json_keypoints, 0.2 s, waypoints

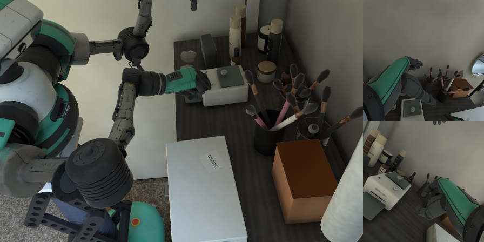R 481 68 125, 52 13 -85, 82 21 53, 20, tips 15 23 124, 15 71 125, 7 44 74, -10 40 66, -21 39 59. L 537 185 352, 28 -75 -60, -96 -19 -22, 96, tips 15 12 123, 21 -106 124, 4 -106 125, -13 -107 122, -28 -104 102. Camera 465 -636 756, -5 68 -73, 99 -3 -10
{"right": {"points": [419.1, 53.2, 226.6, 464.9, 64.1, 114.5, 497.3, 72.4, 135.5], "thumb": [14.7, 22.8, 124.0], "index": [15.4, 71.1, 125.2], "middle": [6.7, 43.6, 74.3], "ring": [-9.7, 40.0, 65.8], "little": [-21.1, 39.1, 59.2]}, "left": {"points": [503.3, 275.1, 423.8, 481.9, 174.4, 339.0, 593.0, 196.2, 364.7], "thumb": [15.1, 12.0, 123.1], "index": [21.1, -105.7, 124.2], "middle": [4.0, -106.2, 125.3], "ring": [-12.5, -106.9, 121.5], "little": [-28.1, -104.4, 102.2]}}

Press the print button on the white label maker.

{"right": {"points": [433.1, 104.9, 226.5, 470.1, 112.4, 111.0, 504.3, 119.4, 129.0], "thumb": [14.7, 22.9, 124.0], "index": [15.0, 71.9, 125.2], "middle": [6.7, 43.7, 74.4], "ring": [-9.7, 39.8, 65.7], "little": [-20.9, 39.0, 59.3]}, "left": {"points": [503.3, 275.0, 423.7, 482.0, 174.3, 339.0, 593.0, 195.9, 364.7], "thumb": [15.0, 12.0, 123.1]}}
